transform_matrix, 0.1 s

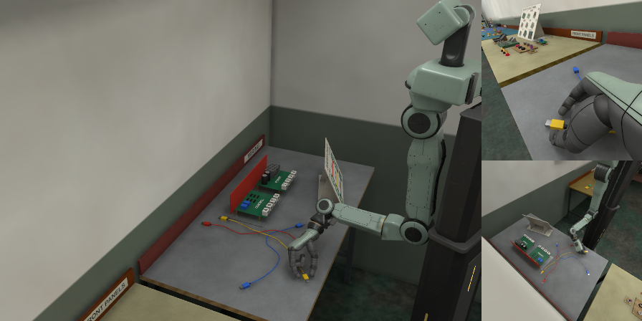R 290 268 21, -54 35 -76, 53 85 0, 18, tips 19 30 149, 20 82 150, 8 52 90, -13 48 79. Base. Camera -557 1321 1221, 66 -58 -48, -66 -75 -1
matrix: -0.647 0.533 -0.545 0.290 0.406 0.846 0.345 0.268 0.645 0.002 -0.764 0.021; gripper: 0.018; thumb: 0.019 0.030 0.149; index: 0.020 0.082 0.150; middle: 0.008 0.052 0.090; ring: -0.013 0.048 0.079
base: 0.000 0.000 0.000

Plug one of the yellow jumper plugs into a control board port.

matrix: -0.648 0.533 -0.544 0.290 0.407 0.846 0.345 0.268 0.644 0.002 -0.765 0.017; thumb: 0.019 0.030 0.148; index: 0.020 0.083 0.150
